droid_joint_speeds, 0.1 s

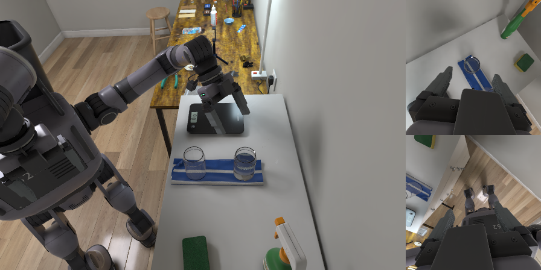R joints 154 -9 -116 59 -20 100 -121, 338 48 1227, 0 0 -100, 0 -100 0, 94. L joints -18 102 53 96 -85 87 -162, 444 486 1165, 59 2 -81, 5 -100 0, 94. Torso joints 328. Camera 776 119 1666, -52 40 -75, 67 74 -6

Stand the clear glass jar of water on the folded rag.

done
